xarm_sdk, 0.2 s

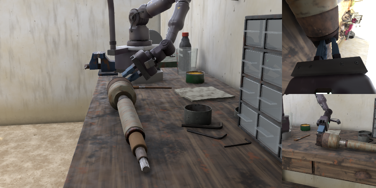R 141 -401 975, -71 -42 -57, -43 -38 82, 16. Camera 626 -1290 1169, -42 87 -25, 90 43 -2
arm.set_servo_cartesian([141.1, -400.8, 975.5, 124.7, 4.9, -55.8])
arm.set_gripper_position(148)

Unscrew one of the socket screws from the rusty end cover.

arm.set_servo_cartesian([139.4, -401.5, 977.5, 144.9, 5.0, -56.1])
arm.set_gripper_position(211)
